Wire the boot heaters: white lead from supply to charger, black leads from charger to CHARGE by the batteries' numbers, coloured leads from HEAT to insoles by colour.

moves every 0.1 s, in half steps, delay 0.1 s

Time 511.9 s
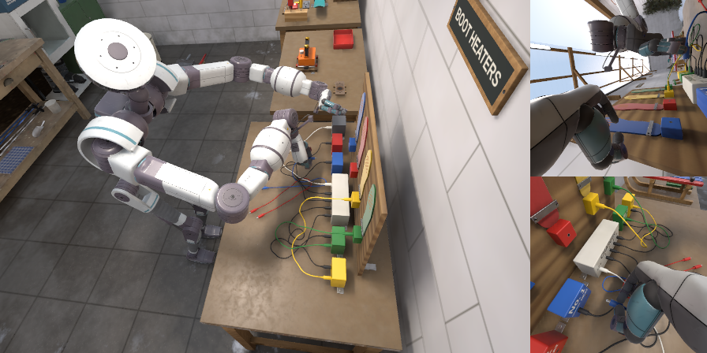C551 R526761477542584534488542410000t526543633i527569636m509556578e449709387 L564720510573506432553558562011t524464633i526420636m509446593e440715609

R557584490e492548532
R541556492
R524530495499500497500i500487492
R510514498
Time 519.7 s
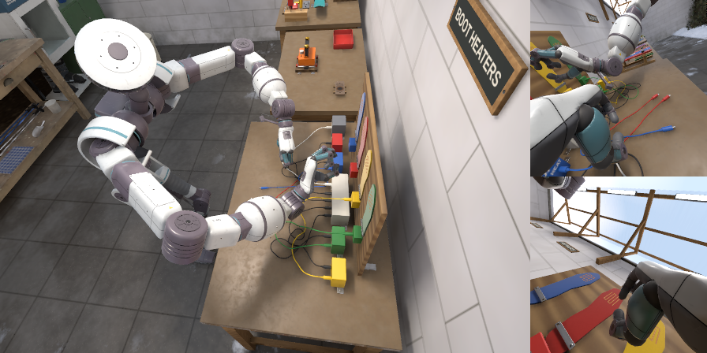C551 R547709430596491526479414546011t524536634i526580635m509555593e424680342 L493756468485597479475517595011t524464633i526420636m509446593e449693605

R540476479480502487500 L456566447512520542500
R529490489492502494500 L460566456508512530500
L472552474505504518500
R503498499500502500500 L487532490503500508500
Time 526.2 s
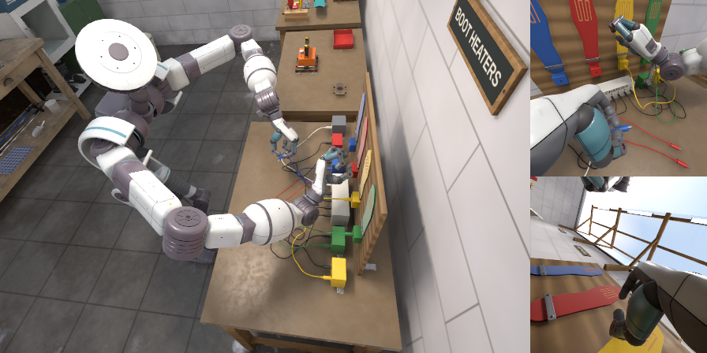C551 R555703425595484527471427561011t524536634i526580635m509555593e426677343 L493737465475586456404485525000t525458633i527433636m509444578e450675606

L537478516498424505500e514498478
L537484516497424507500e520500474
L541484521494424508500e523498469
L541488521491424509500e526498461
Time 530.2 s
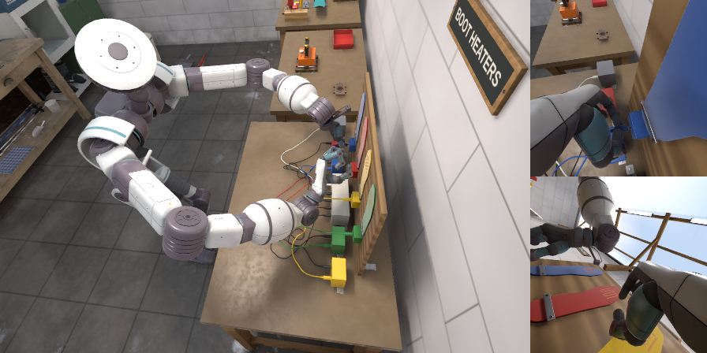C551 R555703425595484527471427561011t524536634i526580635m509555593e426677343 L561748485537584460499458409000t524458633i533432637m509444579e468698567

L513500495t506474484i500526480
L512500497t507472484i505528478
L514500498m500500499
L516500498i507529477
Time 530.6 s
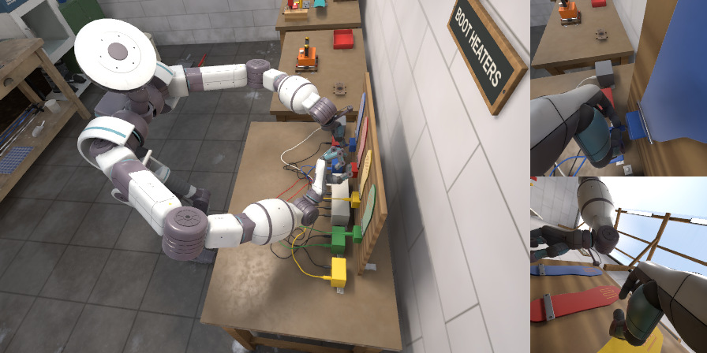C551 R555703425595484527471427561011t524536634i526580635m509555593e426677343 L562747485537584460498458409000t523456632i527431638m509444579e468698566

hold
hold
hold
L506500501
L503498499
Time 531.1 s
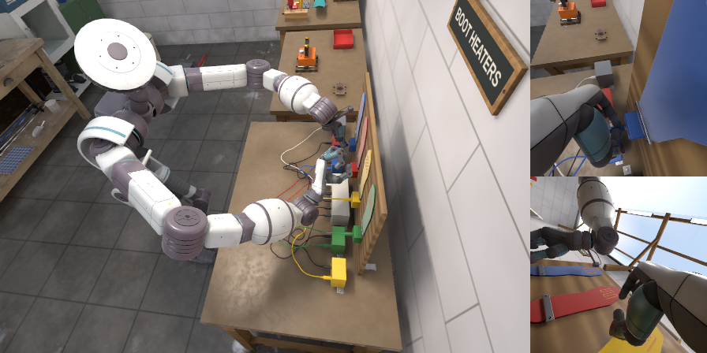C551 R554703425595484527471427561011t524536634i526580635m509555593e426677343 L563747485537584460498458409000t522456632i527431638m509444579e468698565

L501498498
L501500498500502500500
hold
hold
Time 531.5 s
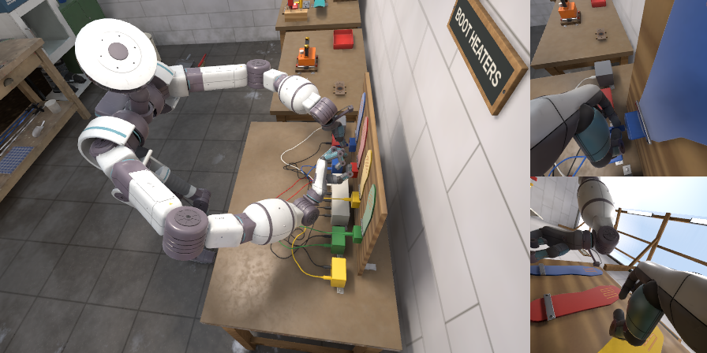C551 R555703425595484527471427561011t524536634i526580635m509555593e426677343 L563747485537584460498458409000t522456633i527431638m509444579e468698565

Lt506480489i505523484
Lt502493497i502509495
Lt500501500i500499500
hold
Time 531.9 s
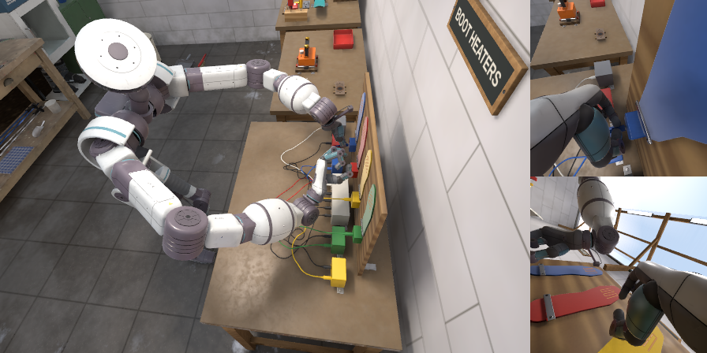C551 R555703425595484527471427561011t524536634i526580635m509555593e426677343 L563747485537584460498458409000t523456633i527431638m509444579e468698566

Lt500501499
L501500498t500501500i500499500
Lt500503500i499497500
Lt501506500i499491498m500501504
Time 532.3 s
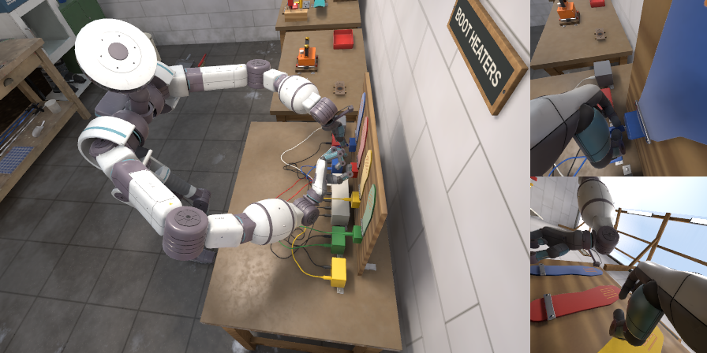C551 R555703425595484527471427561011t524536634i526580635m509555593e426677343 L563747484537584460498458409000t522458633i527429638m509444579e468698565

Lt501507500i499489497m500500507
Lt501505500i499493498m500500507
Lt501501501i500499500m500500508
Lt501498500i500502500m500500507
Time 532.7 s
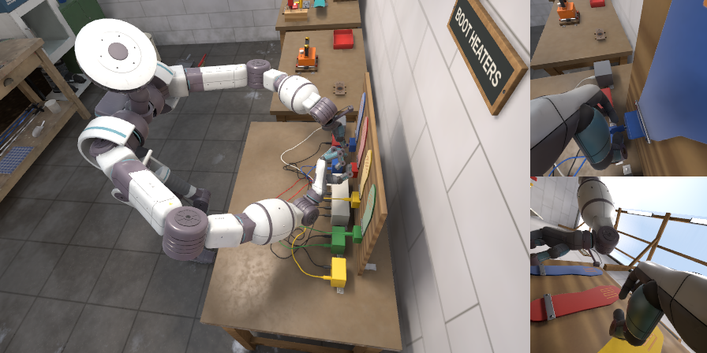C551 R555703425595484527471427561011t524536634i526580635m509555593e426677343 L563747484537584460497458409012t523464633i526419635m509445585e468698565

Lm500501506
Lt500498500
hold
L489500500
L478502501e496496514
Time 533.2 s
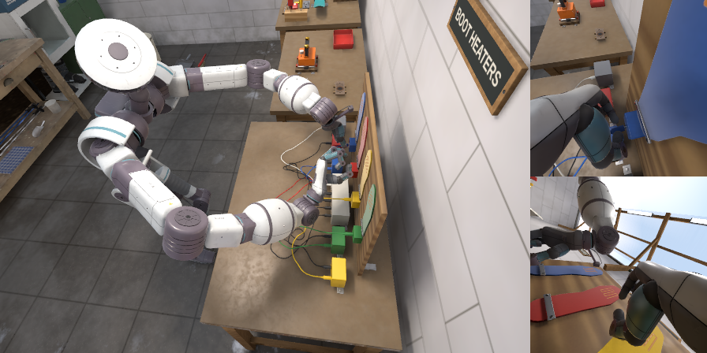C551 R555703425595484527471427561011t524536634i526580635m509555593e426677343 L563747484537584460497458409008t524462633i526421635m509446592e468698565

L476502500
L483502499
L490504498
hold
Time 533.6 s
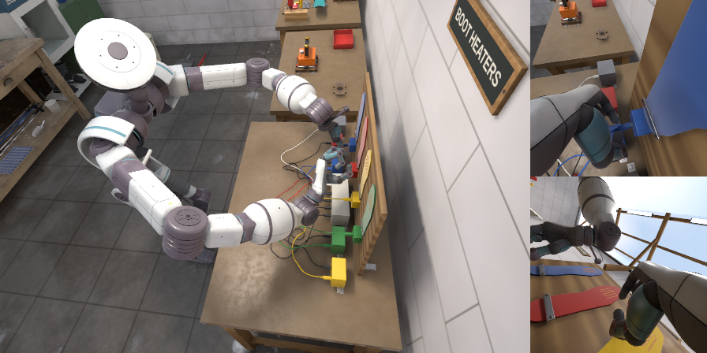C551 R555703425595484527471427561011t524536634i526580635m509555593e426677343 L559747484537584460497458409008t524462633i526421635m509446592e467697568

hold
hold
L499504497
L500506496
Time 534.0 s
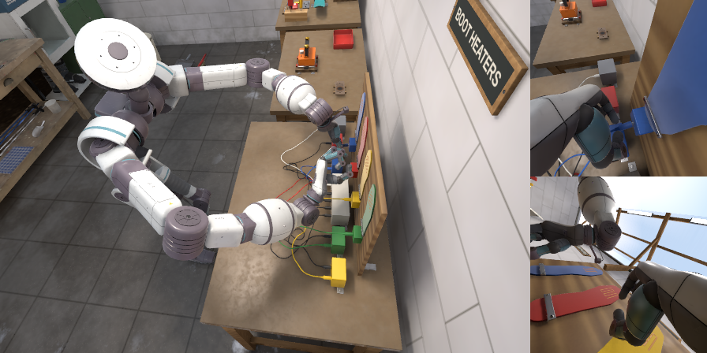C551 R555703425595484527471427561011t524536634i526580635m509555593e426677343 L559748484537584460498458409008t524462633i526421635m509446592e467698568

L500506496
hold
L500502500
hold
Li500502500
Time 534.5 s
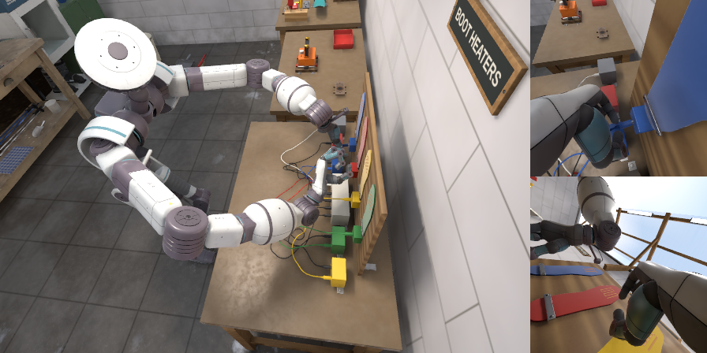C551 R555703425595484527471427561011t524536634i526580635m509555593e426677343 L559749483537584460498458409008t524462633i526421635m509446592e467698567

Lt500497500i501505500
Lt500496500
Lt500496500i501505500
Lt500497500i500505500
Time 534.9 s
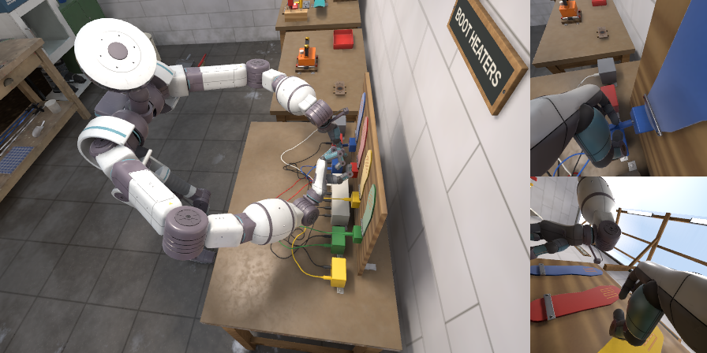C551 R555703425595484527471427561011t524536634i526580635m509555593e426677343 L559749483537584460498458409003t524459633i527426635m509446592e467698567

Lt500497500i500505500
Lt500497500i500505500
Lt500496500i500499500
Lt500499500
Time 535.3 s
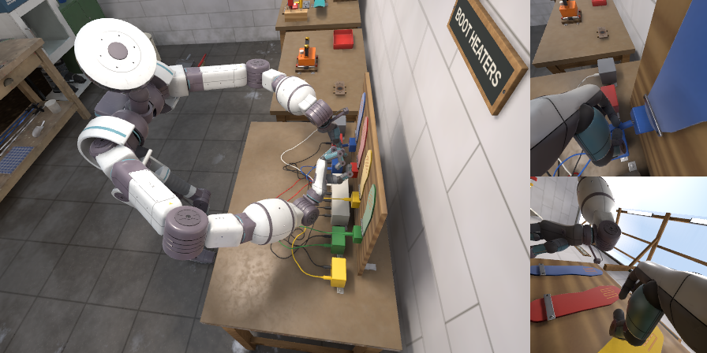C551 R555703425595484527471427561011t524536634i526580635m509555593e426677343 L559749484537584460498458409000t524456633i527431636m509446592e467698567

Lt501491495i502510494m500500499
Lt503481489i504521488m500500496
Lt504478486i505524485
L502498501m500500496
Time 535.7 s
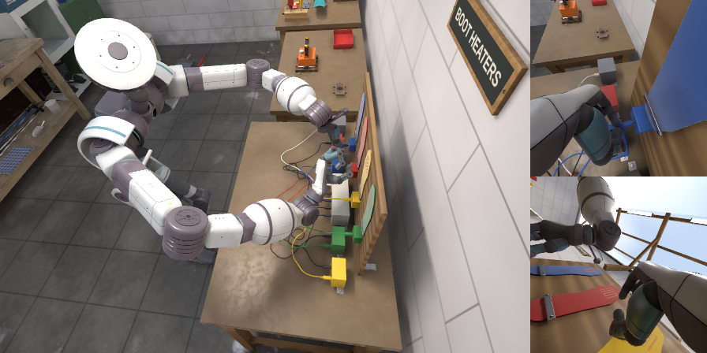C551 R555703425595484527471427561011t524536634i526580635m509555593e426677343 L558749483537584460498458409000t524454633i528432635m509446590e467698567

L505494502t504475484i505524483m500500496
L510490502t504474483i505525482m500500496
L514490502m500500496
L517492501t505474483i506526482m500500496
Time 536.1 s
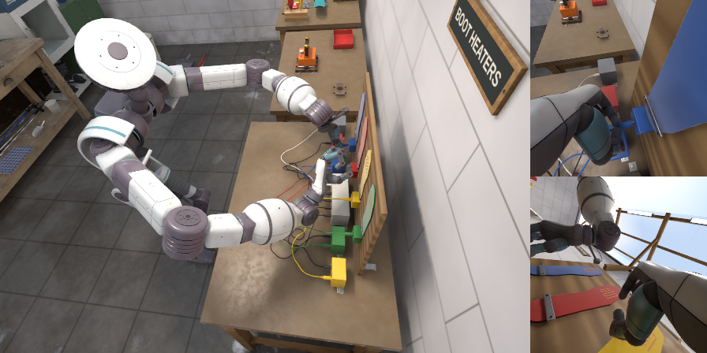C551 R555703425595484527471427561011t524536634i526580635m509555593e426677343 L559749484536584460498458409000t523453633i528432635m509446585e467698567

L521492498
L521494496m500500496
hold
L515494496
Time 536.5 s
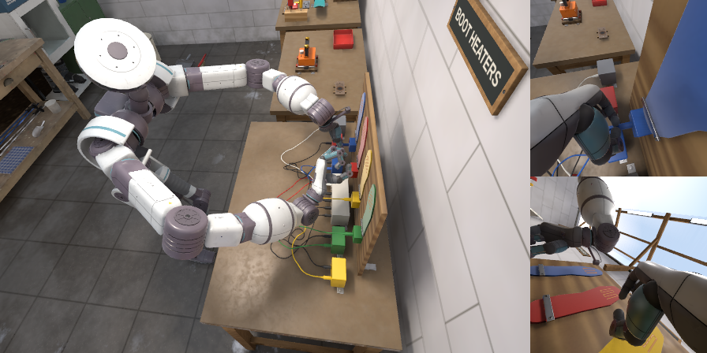C551 R555703425595484527471427561011t524536634i526580635m509555593e426677343 L560748484536584460498458409000t522452633i527432635m509446581e467698566

Lt507474483m500498498
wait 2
L511496496
L506496496
L502496496
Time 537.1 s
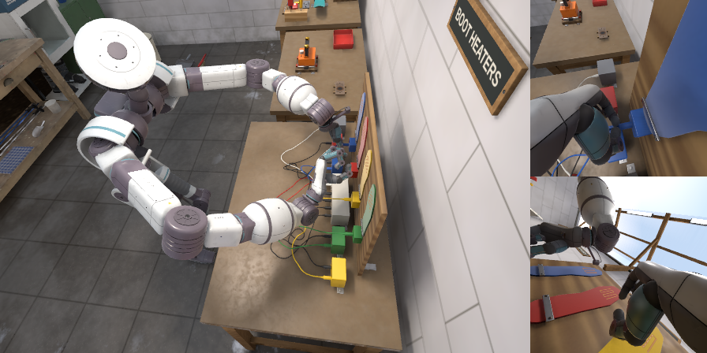C551 R554703425595484527471427561011t524536634i526580635m509555593e426677343 L560748484537584460498458409000t522452633i527432635m509444578e467698566

L497494497
hold
hold
hold
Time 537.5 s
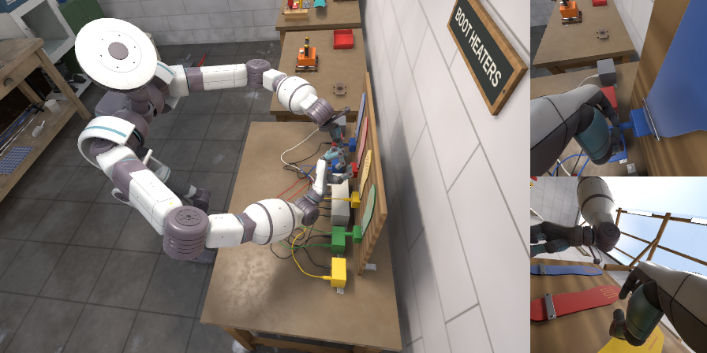C551 R555704425595484527471427561011t524536634i526580635m509555593e426677343 L560748484537584460498458409000t522452633i527432635m509444578e467698567

hold
L502494496
L503494497
hold
hold
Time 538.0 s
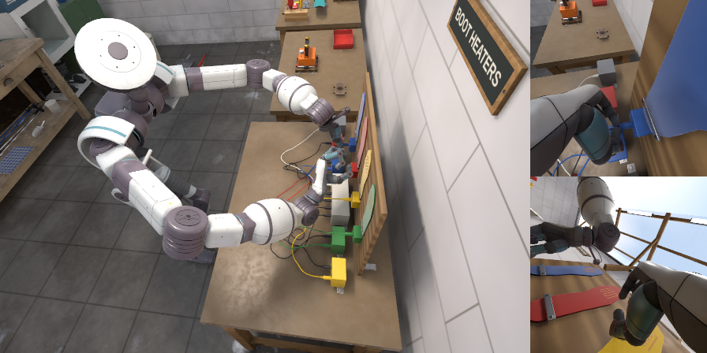C551 R555703425595484527471427561011t524536634i526580635m509555593e426677343 L560748484536584460498458409000t522452633i527432635m509444578e467698567

hold
L506494496t506477485i506524484m500501501
L508494497t504490493i503510492m500501506
L507488499t502505499i499494499m500500509
L507482503t502512500i498488500m500501513
L507470510t501513500i497487500
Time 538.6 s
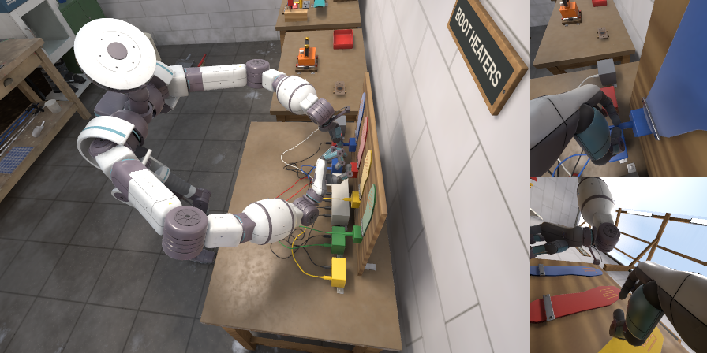C551 R555703425595484527471427561011t524536634i526580635m509555593e426677343 L560747484537584460498458409000t523454633i528429635m509445585e467698567

R498502499 L500468515i498491501e501478513
R486494502 L491462516t500503500i499498500
R470484504 L480460515i500501500
R448476508 L455464513t500499500
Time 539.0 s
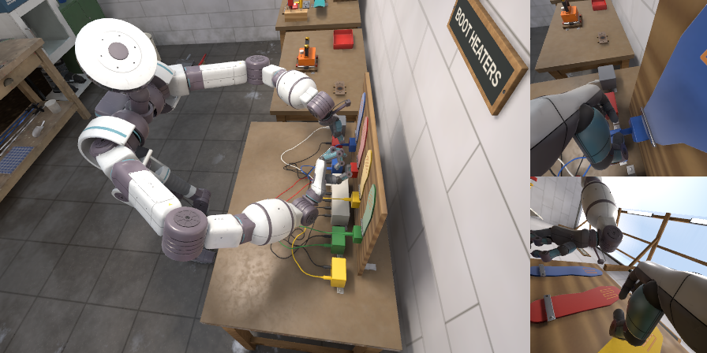C551 R553703425595484527471427561011t524536634i526580635m509555593e425676343 L560741487537584460498458409012t524465633i526419635m509446593e467694569

R433474507 L432468511
R431472508e457480463 L421484511e484498545
R439472508e463480470 L425498506e485500539
R457482507e472488479 L446506502
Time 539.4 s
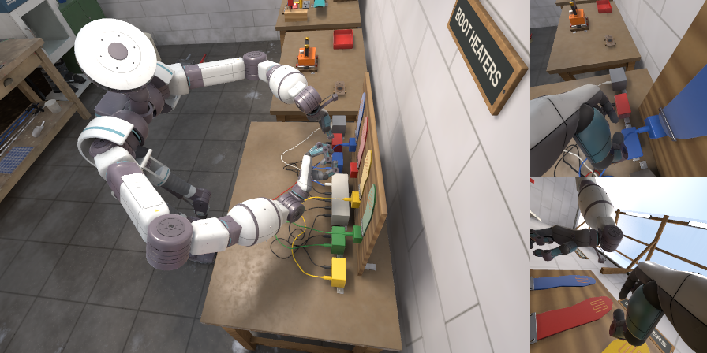C551 R540697426595484526471426561011t524536634i526580635m509555593e417674336 L546736489537584460497458409011t524464633i526420635m509446593e465694577

R474490504e485496489 L467508501
hold
R498500499 L496506498
hold
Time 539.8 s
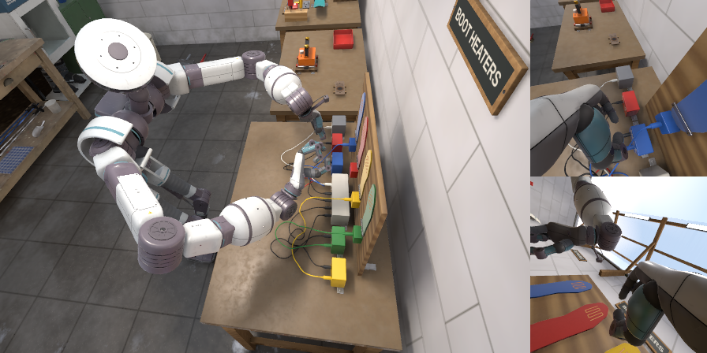C551 R535696427595484526471426561011t524536634i526580635m509555593e413672333 L540737489537584460497458409011t524464633i526420635m509446593e463694581

R500498500
hold
hold
L500500500 B499502500
